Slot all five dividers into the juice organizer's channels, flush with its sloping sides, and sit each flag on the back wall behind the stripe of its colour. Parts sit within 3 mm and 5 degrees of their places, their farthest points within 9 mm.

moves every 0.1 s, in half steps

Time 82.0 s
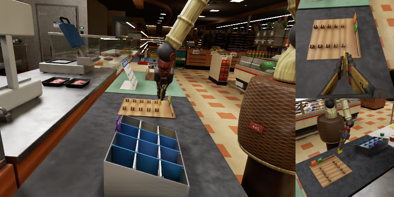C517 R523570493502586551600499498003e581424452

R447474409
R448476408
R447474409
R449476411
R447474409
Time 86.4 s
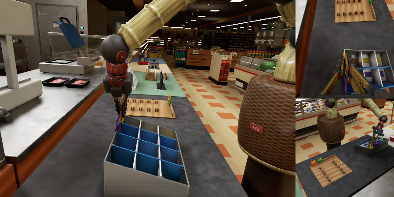C517 R481568422503586550600499497003e562446412

hold
hold
hold
hold
hold
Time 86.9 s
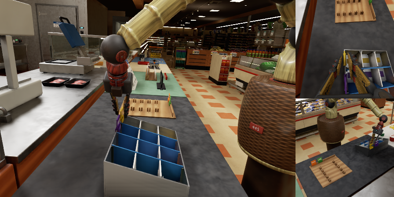C517 R481568422503586550600499497022e562446412

R503492500
R503480500
R506462505
R509444514
R519446536
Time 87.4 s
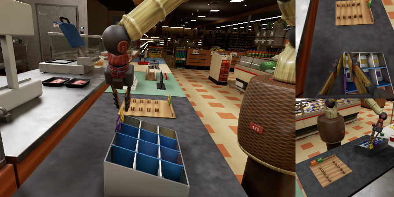C517 R482559424502586550600499497022e564440413

R536466567
R550490594
R554500602
R552506601
R552506598
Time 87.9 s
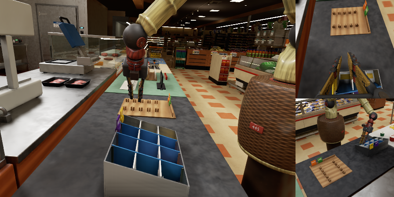C517 R495558449502587550600499497022e570428425

R553508596503500500500
R555508598
R555510598
R555510598501500499500
R555510598
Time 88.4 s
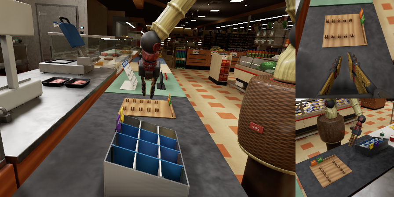C517 R508562475503586551600499497022e576423439

R552510598
R553510596503500500500
R553510596
R556510596
R553508596
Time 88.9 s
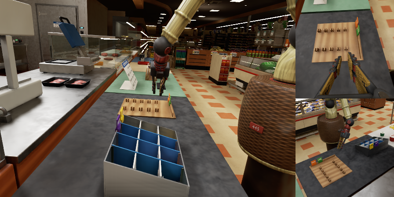C517 R522566501503586551600499497022e581421453

R553510596
R553510596503498500500
R555514595
R555516595
R553516596
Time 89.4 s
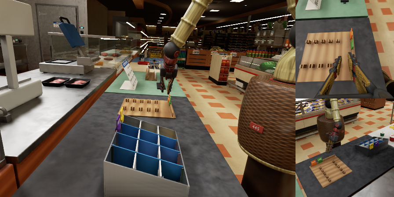C517 R535570527502586551600499498022e586422469

R552518595
R549520587503500500500
R541522574
R531524552
R519520530
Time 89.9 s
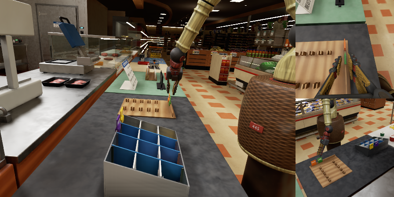C517 R545577547502586552600498498022e590427482

R508512512
hold
hold
hold
hold
hold
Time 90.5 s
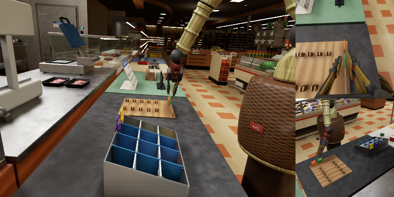C517 R546578548502585552600499498022e590429483

hold
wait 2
R504506498
R504516498
R503530500500500503500
R500536500
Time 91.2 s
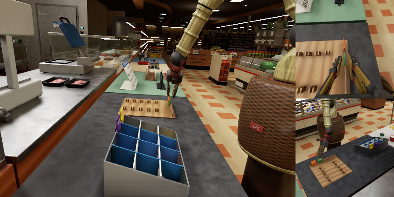C517 R546582548502585552600499498022e590432484

R504534498
R503524500500500500478
R504514498
R503508497
hold
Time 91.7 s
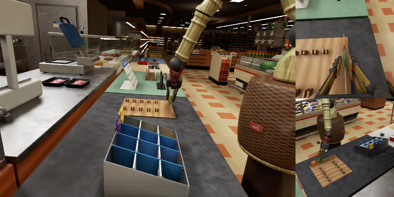C517 R546589548502585552600499498022e588438485

hold
R503496500
hold
hold
hold
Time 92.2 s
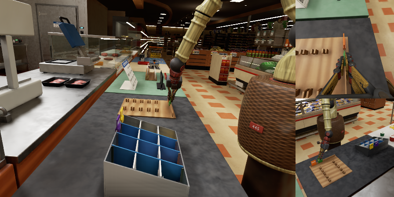C517 R546590548502585552600499498003e588438485

R503484500
R501470496
R495456479
R486452455
R476456425
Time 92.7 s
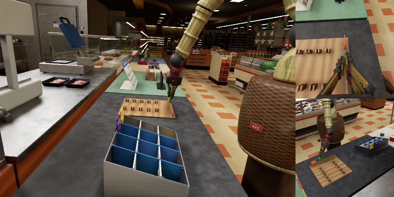C517 R544582544501585552600500498003e589432481

R468464404
R465470396
R463474394
R465478393
R463478391
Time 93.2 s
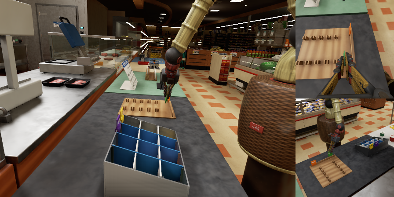C517 R535575517502585553600499498003e585425464

R463478391
R464480390
R463482391
R463482391
R463482391
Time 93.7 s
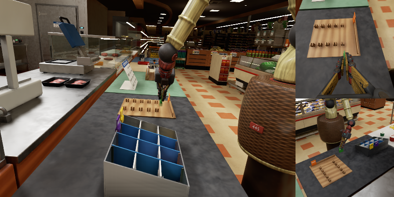C517 R524570488502585553600499498003e581423447

R463480391
R463480391
R463480391
R463482391
R463480391
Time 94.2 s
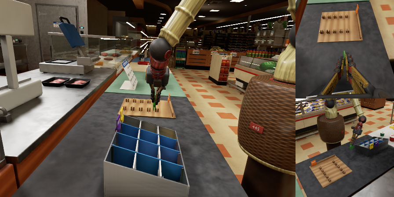C517 R514566460502585553600499498003e577423431

R463480391
R463480391
R463482391
R463482394
R463480394
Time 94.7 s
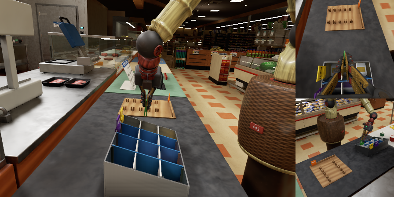C517 R504561431502585553600499498003e574428416

R463480394
R463480394
R463480397500500500500
R462480396
R463484394
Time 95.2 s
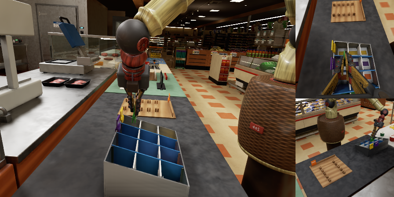C517 R494557402502585553600499498003e571436401

R465486396
R463488397
R464490400
R464496403
R470506417
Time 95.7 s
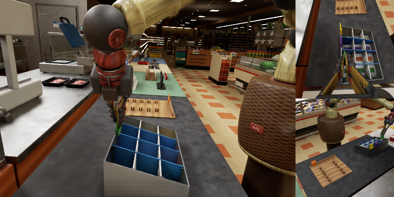C517 R484555374503585553600498498003e566455387

R476514430
R483518456499500501500
R493520481
R501514499
Re494564497
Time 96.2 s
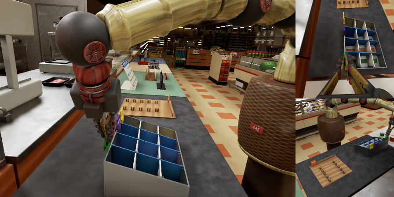C517 R479560361503585553600498498003e564473381

Re496560499
hold
Re494552497
Re494548497
Re494546497
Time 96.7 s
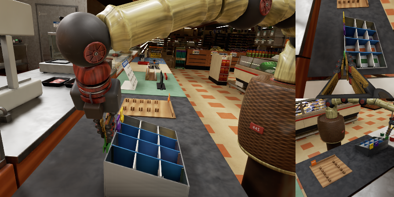C517 R479560361502585553600499498003e564474381

hold
R506494511
R508494512
hold
hold
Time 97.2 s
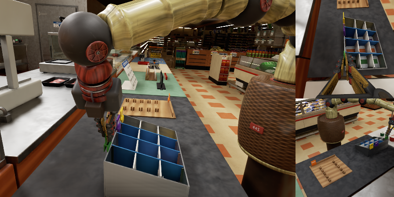C517 R480560362502585553600499498003e564472381

R506496505
Re494544497
hold
hold
R504504504
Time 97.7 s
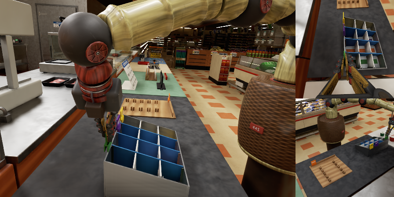C517 R480560362502585553600499498003e565473382

R504512504500502500500
R504516504
R504514504
R506516505499500501500
R506514505
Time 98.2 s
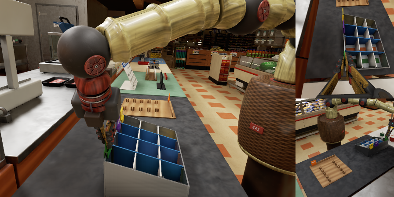C517 R480565362503585553600499497003e564478381

R505514507
R505512507
R505508507
hold
hold
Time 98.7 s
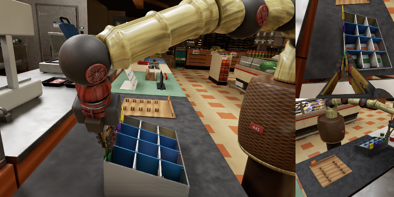C517 R480568362503585553600499497003e564480381

R504496504500500500516
hold
hold
hold
hold
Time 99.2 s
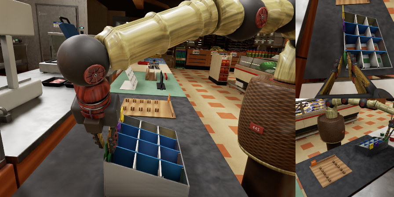C517 R479568362503585553600498497022e564481381

hold
R507488507
R507478507
R508458510
R509438514
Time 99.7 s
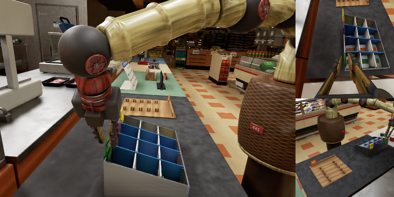C517 R480563363503585553600499497022e564477381

R514436532
R522456560
R527474581
R533486595
R537492603
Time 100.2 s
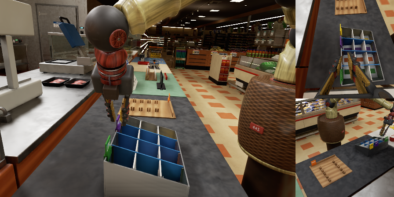C517 R486555381503585553600499497022e568452390

R538498607
R537500609
R537504609
R537504609
R537506609
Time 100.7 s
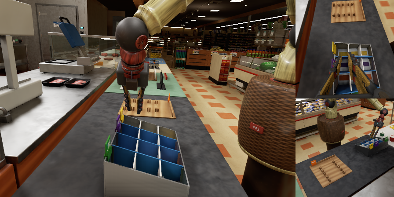C517 R495556409503585552600499497022e572436405

R537506609
R537508609
R537506609500498500500
R538506607
R538506607
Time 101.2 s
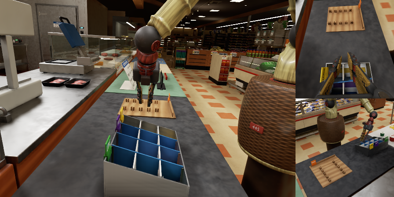C517 R504559438502585552600499498022e577427419

R535508607
R535508607
R537506606
R540508606
R538506607503500500500
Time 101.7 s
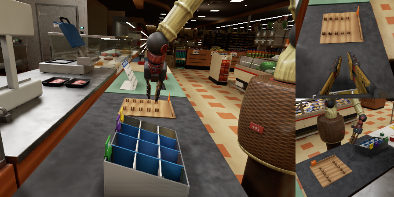C517 R514562467502585552600499497022e580422434

R537506606
R537506606
R538508604
R538506604
R538506604
